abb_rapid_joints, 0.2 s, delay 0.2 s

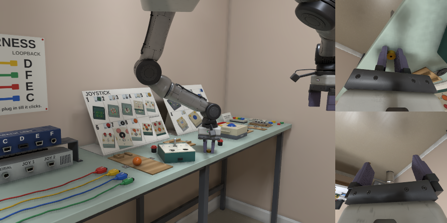R joints 59 -6 -88 50 62 -74 60, 537 87 247, 0 0 -100, 0 100 0, 94. L joints -22 4 12 85 9 -65 60, 198 339 15, 0 0 -100, -96 27 0, 21. Torso joints 735. Base. Camera -45 -825 362, 5 99 -15, 100 -5 1
T_ROB_R: MoveAbsJ [58.6,-5.7,-88.1,50.4,62.1,-74.5,59.6], vmax, fine, tool0;
T_ROB_R: g_MoveTo 94.0;
T_ROB_L: MoveAbsJ [-22.2,3.9,12.4,85.2,9.3,-64.5,60.2], vmax, fine, tool0;
T_ROB_L: g_MoveTo 21.1;
Set_torso [735.0];
Set_base [0.0,0.0,0.0];

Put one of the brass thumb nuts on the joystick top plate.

T_ROB_L: MoveAbsJ [-23.3,3.8,12.5,87.7,9.3,-65.9,60.4], vmax, fine, tool0;
T_ROB_L: g_MoveTo 12.5;
Set_base [-0.1,-0.1,0.0];
